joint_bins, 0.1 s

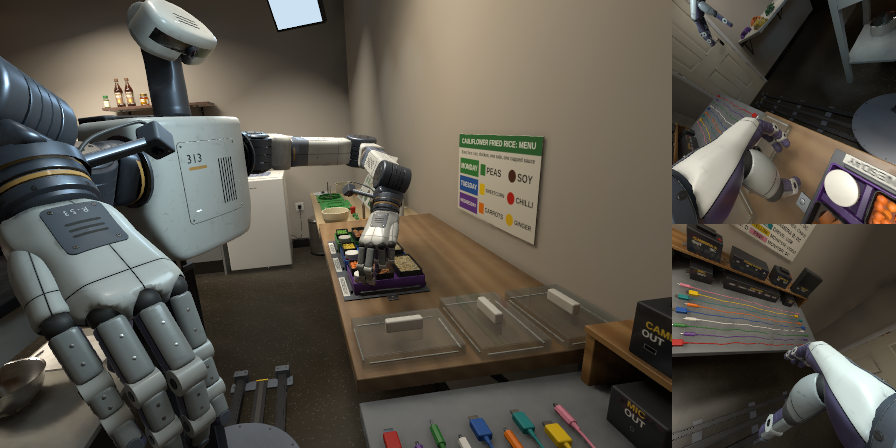R joints 61 97 -48 126 -104 71 -136, 440 -420 231, 0 0 -100, 98 -18 0, 96, tips 15 -12 123, 21 106 124, 4 106 125, -13 107 122, -28 104 102. L joints 82 56 -94 116 104 -53 -39, 425 125 80, -1 1 -100, 3 100 1, 46, tips 16 -16 125, 24 -77 125, 6 -77 125, -10 -41 64, -22 -40 56. Torso joints 688. Base. Camera 655 -561 400, -40 88 -27, 92 40 -7

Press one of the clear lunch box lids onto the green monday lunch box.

128 128 128 128 128 127 128 255 128 128 128 128 128 128 128 128 128 128 128 128 128 128 128 130 117 125 124 108 135 164 122 128 128 128 128 128 128 128 128 128 128 128 128 128 128 128 129 128 128 128
